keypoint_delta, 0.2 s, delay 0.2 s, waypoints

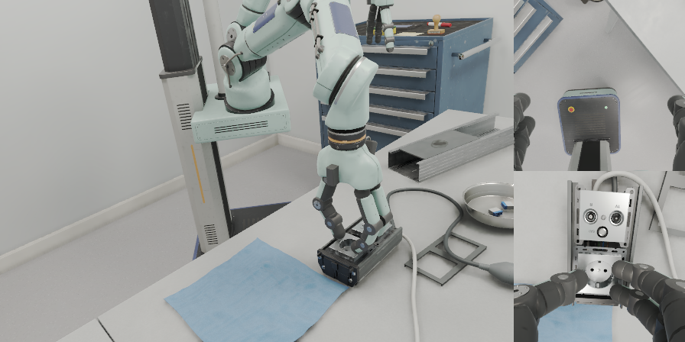R 112 435 608, 0 100 0, 69 1 -72, 26, tips 0 -25 176, 15 23 178, -15 23 178. L 386 246 1403, 0 100 0, 2 0 -100, 152, tips 0 92 177, 15 -91 178, -15 -91 178. Camera 1273, -6 43 90, 99 13 0

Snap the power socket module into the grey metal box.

R498508501506500494499499500t500501501i500499501m500499501 L500500500
